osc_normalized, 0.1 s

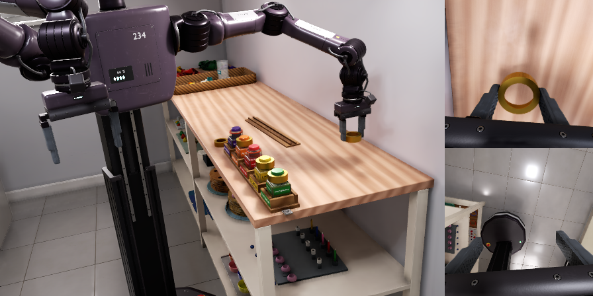R 464 -217 360, 0 0 -100, 0 -100 0, 110. L 294 669 106, 0 0 -100, -22 -98 0, 57. Base. Camera 1283 -353 639, -82 43 -36, 50 86 -10

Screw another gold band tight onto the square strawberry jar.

[0.002, 0.002, 0.000, 0.000, 0.000, 0.000, -1.00, 0.013, -0.078, 0.061, 0.000, 0.000, 0.000, 0.14, 0.000, 0.000, 0.000]
